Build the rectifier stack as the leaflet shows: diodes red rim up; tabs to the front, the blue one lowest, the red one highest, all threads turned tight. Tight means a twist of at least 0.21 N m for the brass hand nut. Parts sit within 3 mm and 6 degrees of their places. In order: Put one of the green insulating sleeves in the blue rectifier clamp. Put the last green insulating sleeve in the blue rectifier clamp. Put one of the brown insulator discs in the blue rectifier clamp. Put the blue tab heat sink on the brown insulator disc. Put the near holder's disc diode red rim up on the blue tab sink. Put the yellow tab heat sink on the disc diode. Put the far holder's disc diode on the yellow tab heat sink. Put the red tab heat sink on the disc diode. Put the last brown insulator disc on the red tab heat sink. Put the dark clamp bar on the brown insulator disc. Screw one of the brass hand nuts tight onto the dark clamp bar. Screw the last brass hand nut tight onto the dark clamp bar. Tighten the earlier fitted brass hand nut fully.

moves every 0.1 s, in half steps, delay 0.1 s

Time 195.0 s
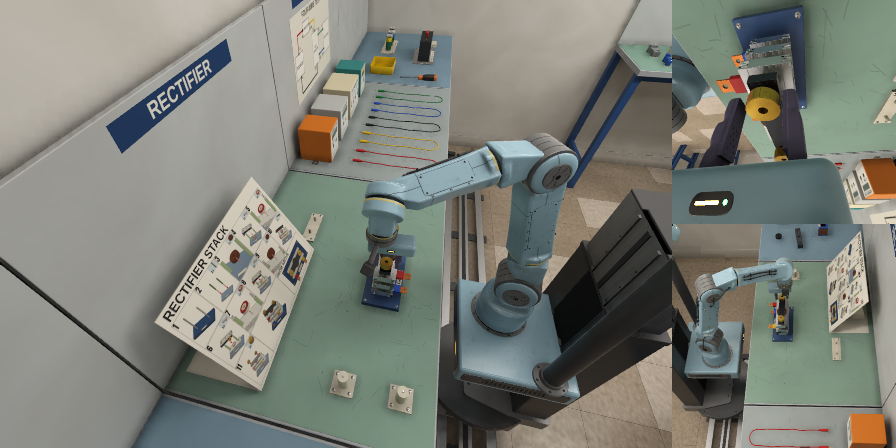C547 R523666370500600500400500506039e602605387

R503500484500394500500
R507500485500394500500
R510500487500396500500
R514500489500400500500
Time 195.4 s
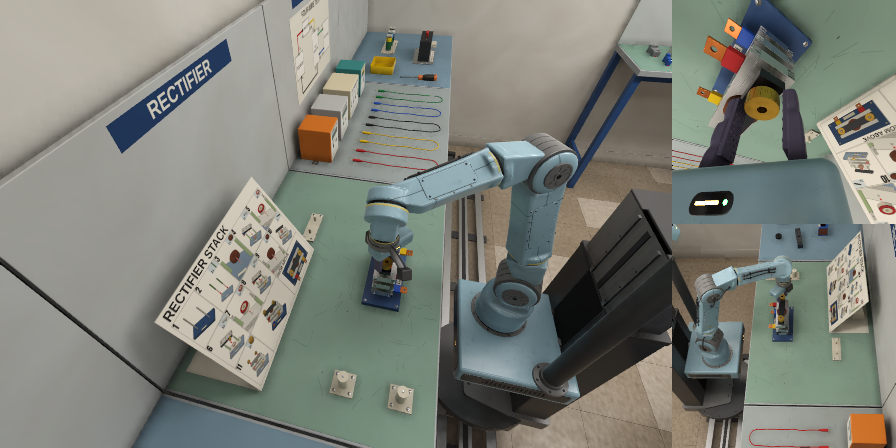C547 R524666367500600500426500433039e602605387

R515500491500400500500
R515500496500402500500
R514500498501406498500e511498505
R515500500501406498500
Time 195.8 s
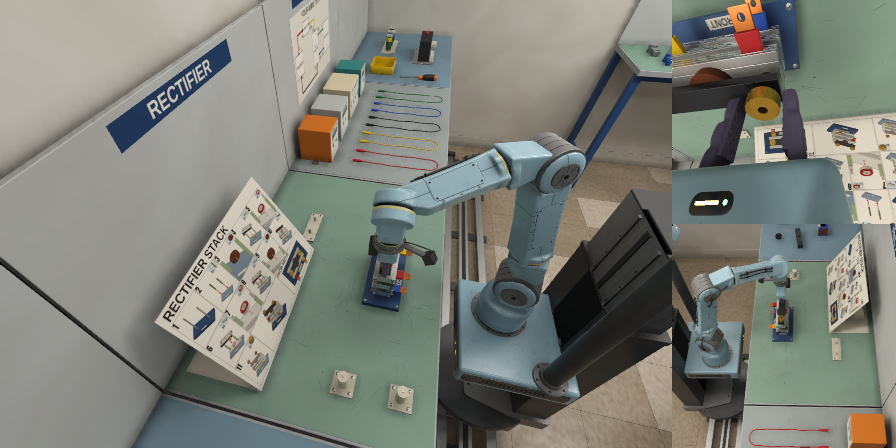C547 R527666365500600500491500400039e605604386

R514500504500406500500
R515498505500408500500
R514500508500408500500
R510500511498408499500
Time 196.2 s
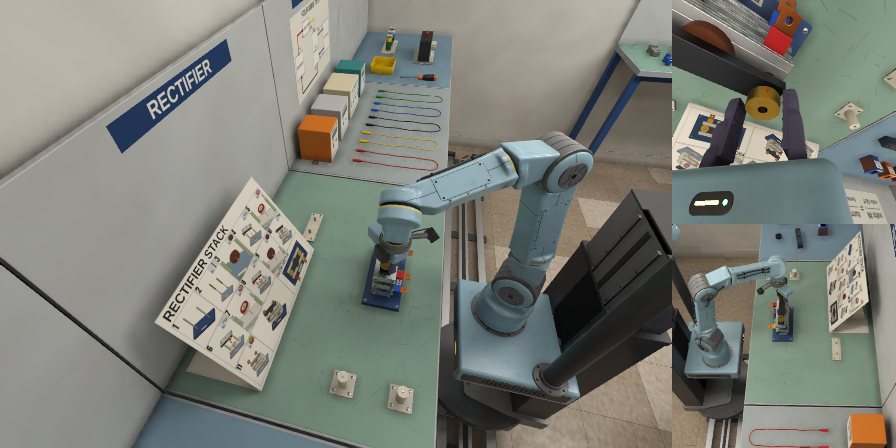C547 R530666366500600500558500419039e608603386

R508500510500410500500
R506500511500410500500
R505500513500408500500
R501500516500406500500
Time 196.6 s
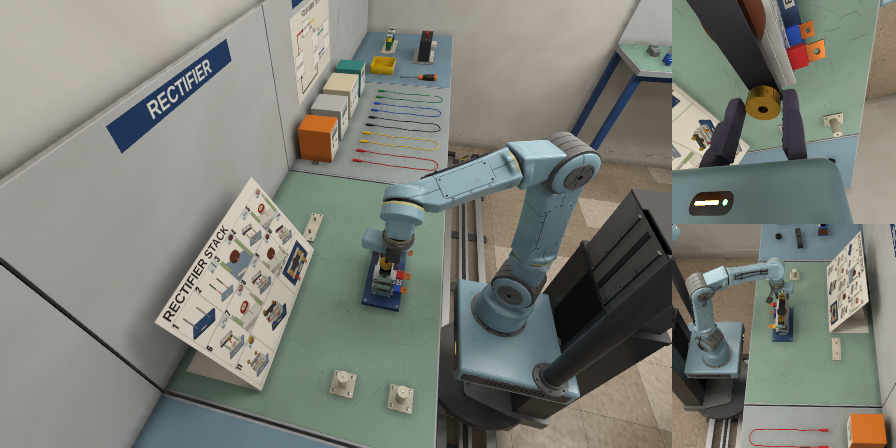C547 R532666368500600500597500474039e610603385

R500500515500406500500
R497500516500406500500
R493500515500406500500
R491500511498404499500
